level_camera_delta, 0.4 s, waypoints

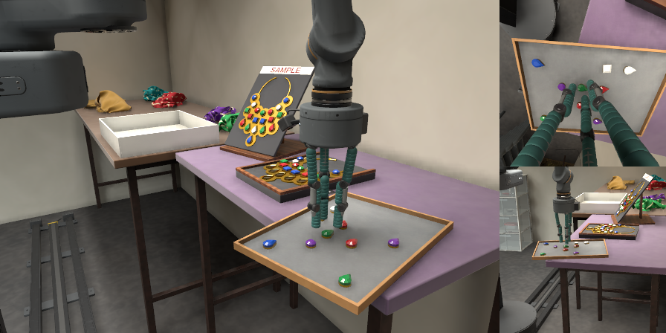R 126 284 596, -1 100 0, 0 0 100, 28. Camera 325, -1 30 95, 100 3 0

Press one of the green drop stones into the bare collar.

R501501494500500500501
